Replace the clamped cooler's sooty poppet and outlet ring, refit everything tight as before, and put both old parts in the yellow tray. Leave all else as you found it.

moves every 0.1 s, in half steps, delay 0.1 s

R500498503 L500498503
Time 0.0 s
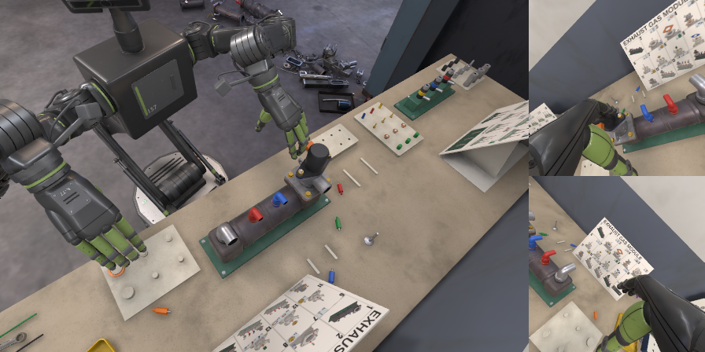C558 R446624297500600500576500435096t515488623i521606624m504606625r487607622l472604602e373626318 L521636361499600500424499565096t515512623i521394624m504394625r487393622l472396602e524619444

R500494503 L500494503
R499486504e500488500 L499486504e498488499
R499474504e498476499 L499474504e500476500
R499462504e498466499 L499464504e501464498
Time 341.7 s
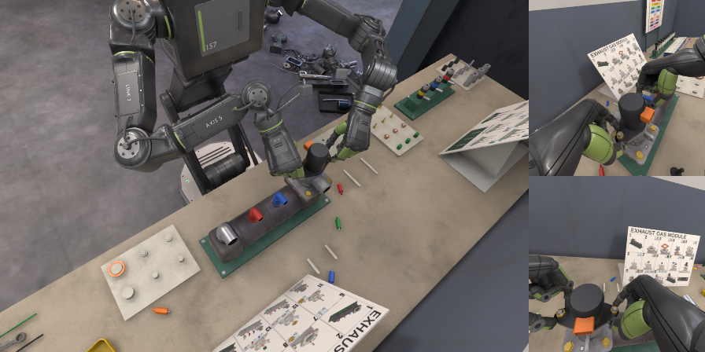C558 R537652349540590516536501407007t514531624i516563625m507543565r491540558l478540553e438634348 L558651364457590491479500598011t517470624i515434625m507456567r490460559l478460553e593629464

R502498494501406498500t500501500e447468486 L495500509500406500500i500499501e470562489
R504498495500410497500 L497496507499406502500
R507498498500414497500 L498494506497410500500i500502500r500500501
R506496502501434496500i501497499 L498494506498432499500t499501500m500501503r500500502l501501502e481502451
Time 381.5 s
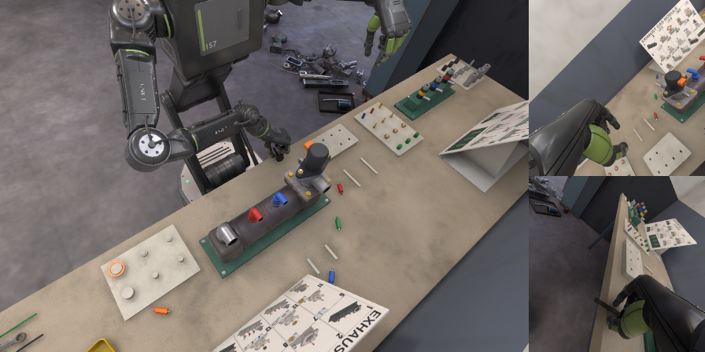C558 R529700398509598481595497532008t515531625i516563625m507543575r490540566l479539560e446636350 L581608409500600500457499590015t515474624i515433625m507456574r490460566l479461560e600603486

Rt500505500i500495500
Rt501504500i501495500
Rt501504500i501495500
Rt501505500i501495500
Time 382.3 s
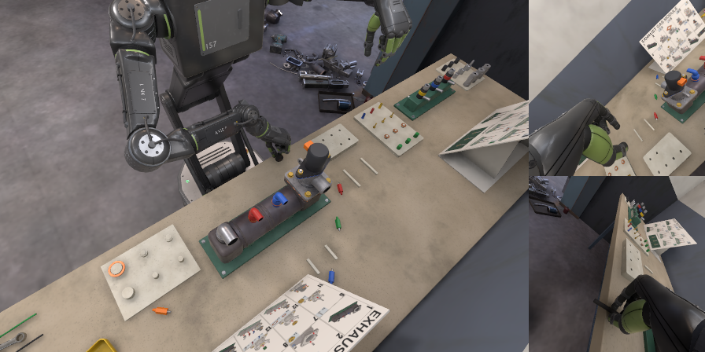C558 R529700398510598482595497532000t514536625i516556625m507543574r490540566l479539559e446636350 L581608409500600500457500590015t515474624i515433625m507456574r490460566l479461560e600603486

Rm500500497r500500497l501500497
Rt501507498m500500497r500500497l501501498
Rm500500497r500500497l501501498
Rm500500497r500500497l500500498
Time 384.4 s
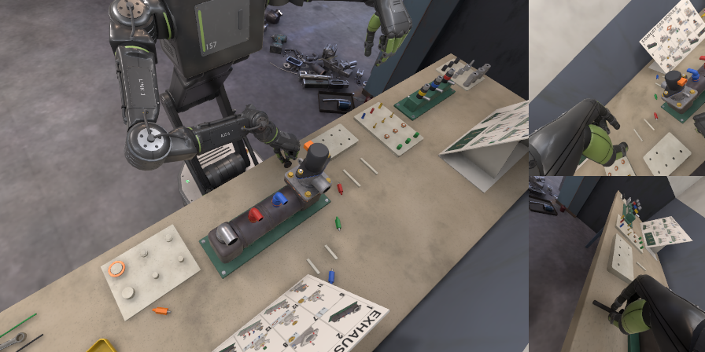C558 R535696389510598482595497532000t514537625i517555626m507544568r490541559l478540554e448629348 L581608409500600500457500590015t515474624i515433625m507456574r490460566l479461560e600603486

hold
hold
hold
R488490493
R477480484
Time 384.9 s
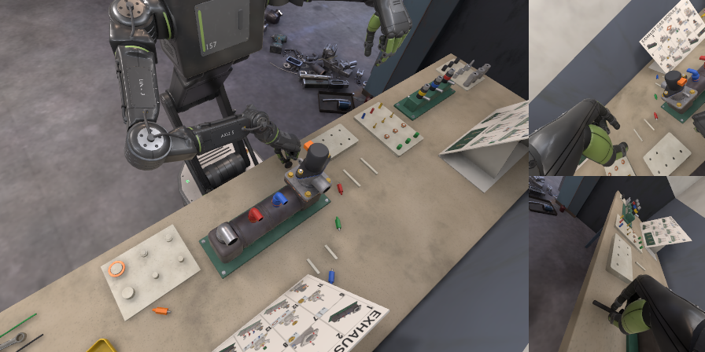C558 R535696389510598482595497533000t514537625i517555626m507544568r490541559l478540554e448629348 L581608409500600500457500590015t515474624i515433625m507456574r490460566l479461560e600603486

R469472478
R465468474
R461470469500504500500
R456474465501510498500
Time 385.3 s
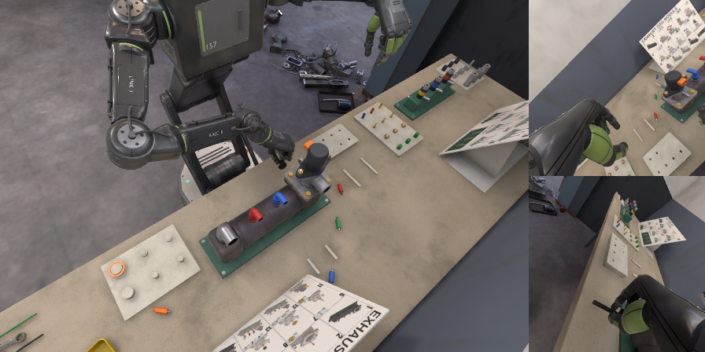C558 R528689383510598481595497531000t514537625i517555626m507544568r490541559l478540554e438623345 L581608409500600500457500590015t515474624i515433625m507456574r490460566l479461560e600603486

R449478461503516500500e437480492
R441480455504518501500e427476495
R438482452506520499500t502506498i501494497e422480501
R439482451504520498500m500500499e421482505
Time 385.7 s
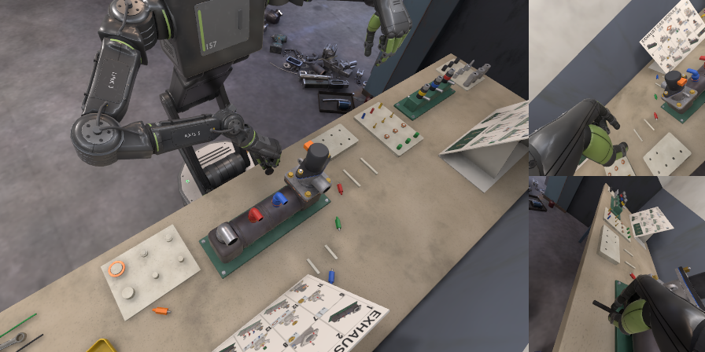C558 R515685373508598483598495518000t514537625i517555626m507544568r490541559l478540554e422619344 L581608409500600500457500590015t515474624i515433625m507456574r490460566l479461560e600603486

R439482451503520500500t502508498i501492497e423482510
R439484451503520500500m500500498r500500499e425480514
R439484451504520498500t501508498l500501499e428478519
R438484452504522498500
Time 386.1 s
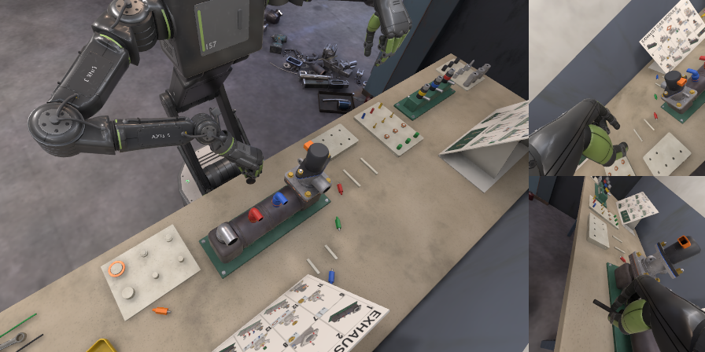C558 R504682364507599484600494505000t515537625i516555625m507544566r490541559l478540554e409616346 L580608409500600500457500590015t515474624i515433625m507456574r490460566l479461560e600603486

R440482454503520500500
R444484455503518500500
R456486465503516500500
R469490478503512500500
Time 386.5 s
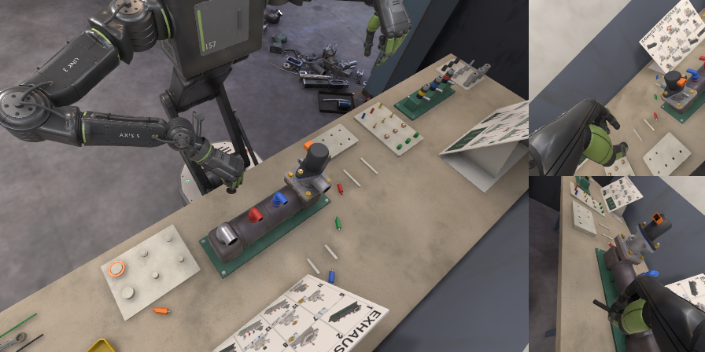C558 R490679353506599487599493489000t515537625i516555625m507544566r490541559l478541553e392611353 L580608409500600500457500590015t515474624i515433625m507456574r490460566l479461560e600603486

R485494490
hold
Rt501506499i501495499
Rm500500501r500500501l501499501
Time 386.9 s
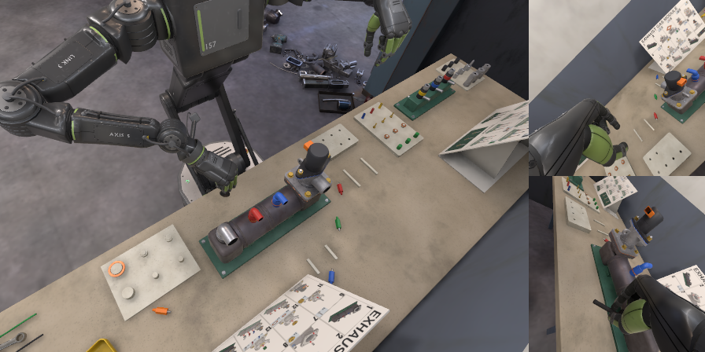C558 R488678352505599487599493486000t515537625i516555626m507544566r490541559l478541553e390611355 L580608409500600500457499590015t515474624i515433625m507456574r490460566l479461560e600603486

R499498502
hold
B500497500
B500490500
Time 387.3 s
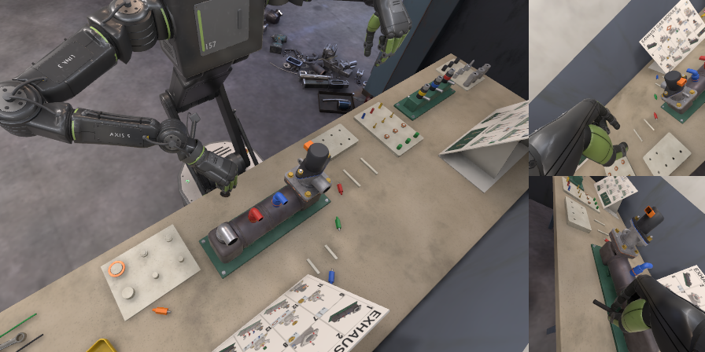C558 R488678352505599487599493486000t515537625i517555626m507544567r490541560l479540554e389611354 L580608409500600500457500590015t515474624i515433625m507456574r490460566l479461560e600603486

B499480500
B499469500
B500459500
Rm500499501r499500501l500500501 B500451500
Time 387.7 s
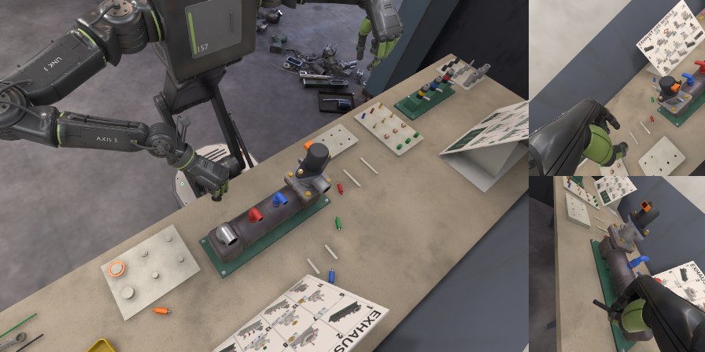C558 R478678345505599487599493486000t515537625i517555626m507544567r490541560l479540554e379610347 L570608402499600500457500590015t515474624i515433625m507456574r490460566l479461560e590603478

B499445500
B499442500
B500441500
B500441500
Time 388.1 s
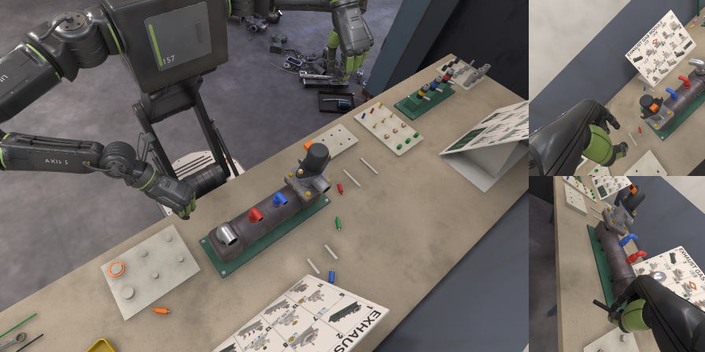C558 R457678330505599487599493486000t515537625i517555626m507543568r490541560l478540555e358611333 L549608387500600500457500590015t515474624i515433625m507456574r490460566l479461560e569603464

B499444500
B499448500
B499455500
B500462500
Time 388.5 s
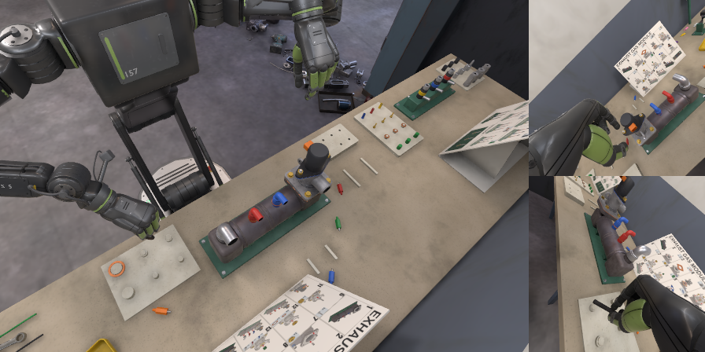C558 R438678316506599487599493486000t515537625i517555626m507543568r490541561l478540555e339611320 L529608373500600501457499590015t515474624i515433625m507456574r490460566l479461560e550603451

B500472500
B500483500
B500493500
hold
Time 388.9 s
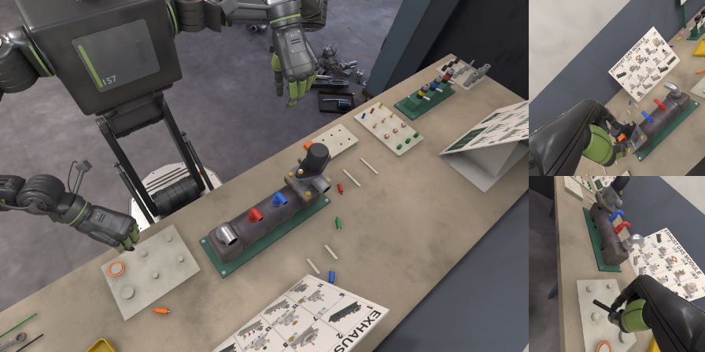C558 R431678311505599487599493486000t515537625i517555626m507543568r490541561l478540555e333611314 L523608368500600501457499590015t515474624i515433625m507456574r490460566l479461560e543603447

hold
hold
hold
hold
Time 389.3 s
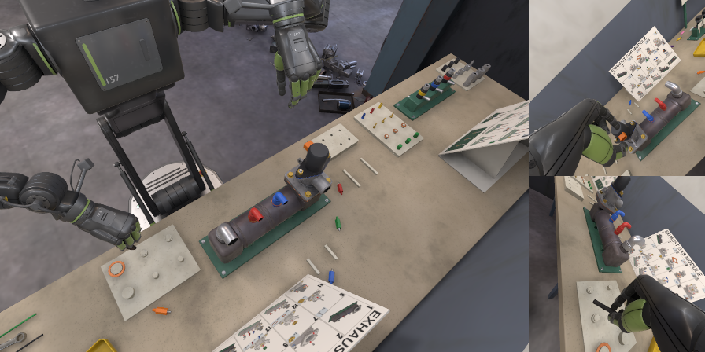C558 R432678312505599487599493486000t515537625i517555626m507543568r490541561l478540555e333611315 L524608369500600500457500590015t515474624i515433625m507456574r490460566l479461560e543603446

hold
hold
hold
R497496487
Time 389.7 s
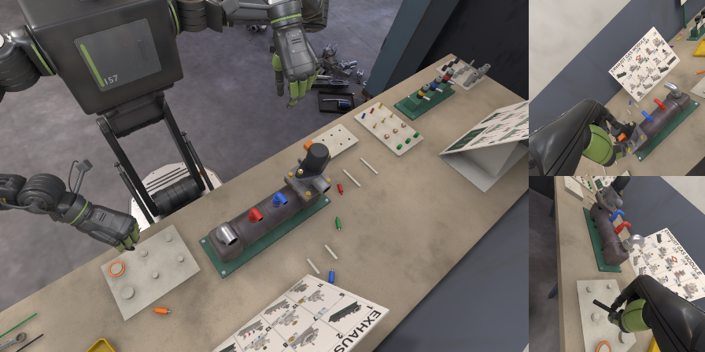C558 R431678312505599487599493486000t515537625i517555626m507543568r490541561l478540555e332611315 L523608369500600500457499590015t515474624i515433625m507456574r490460566l479461560e543603446

R492496468
R488494444
R487492427
R485492421
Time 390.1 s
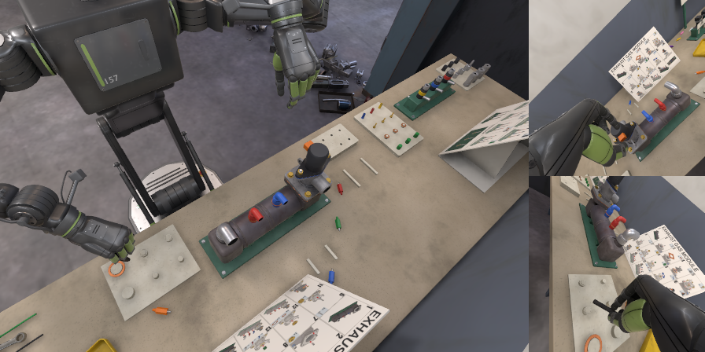C558 R429678300505599487599493486000t515537625i517555626m507543568r490541561l478540555e331609315 L523608369500600500457500590015t515474624i515433625m507456574r490460566l479461560e543603446

R484490418
R484492418
R486494419
R489496419
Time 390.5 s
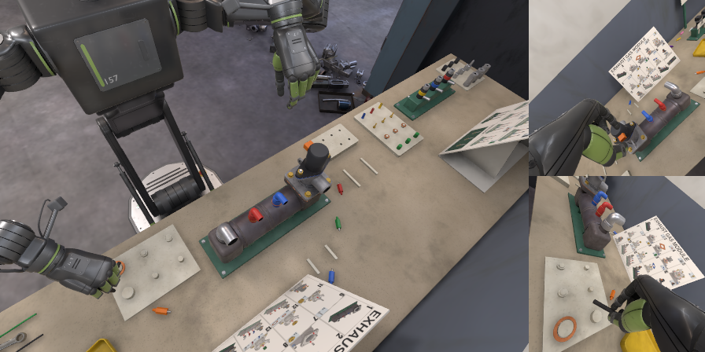C558 R426677282505599487599493486000t515537625i517555626m507543568r490541561l478540555e332607314 L523608369500600500457499590015t515474624i515433625m507456574r490460566l479461560e543603446

R492498421
R492502427t501506498i501493498
R493504432t501507497i501492497m500501499r500500499l500500499
R493504435t501508497e530506485
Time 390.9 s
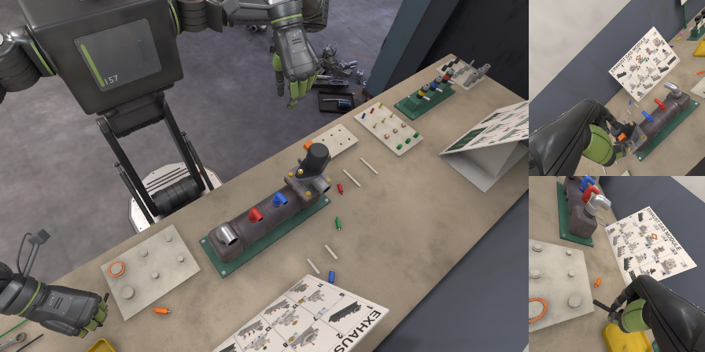C558 R424678265505599487599493486000t515537625i517555626m507544568r490541560l478540555e338609312 L523608369500600500457499590015t515474624i515433625m507456574r490460566l479461560e543603446

R495506437498500499500m500501498r500501498
R496506435t501507498i501494498
R498510436t501506498m500499500
R498510436t501507498
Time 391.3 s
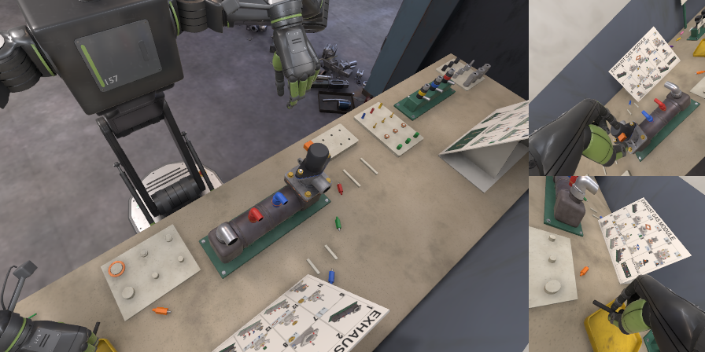C558 R423679252505599487599493486000t515537625i517555626m507545566r490542559l478540554e343611309 L523608369500600500457500590015t515474624i515433625m507456574r490460566l479461560e543603446

R498510439t501508498i500493498
R499506450m500500499
R498504468i501492497l501501499
R498500483t501507498i501493497
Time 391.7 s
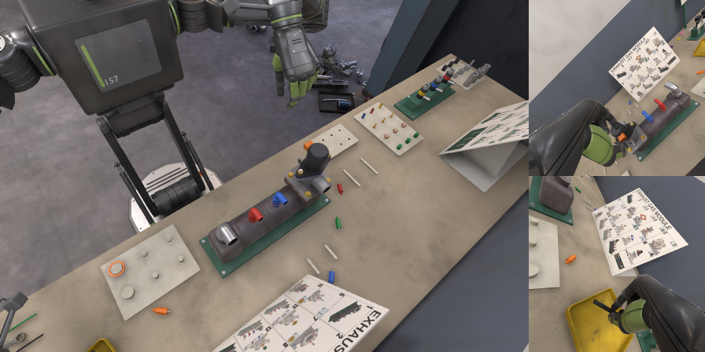C558 R422682239505599487599493486000t514537625i516555626m507544566r490542559l478540554e354616306 L523608369500600500457499590015t515474624i515433625m507456574r490460566l479461560e543603446

Rt501505498i501495498m500500501l501500500
Rr500499501
Rt501506498m500500502l500499501
hold
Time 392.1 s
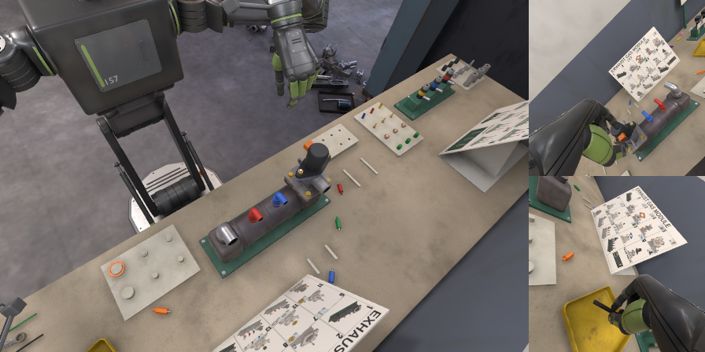C558 R422682238505599487599493486000t514537624i516555626m507544567r490541559l479540554e356617305 L523608369500600500457500590015t515474624i515433625m507456574r490460566l479461560e543603446

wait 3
R500496503
R502496504
hold
hold
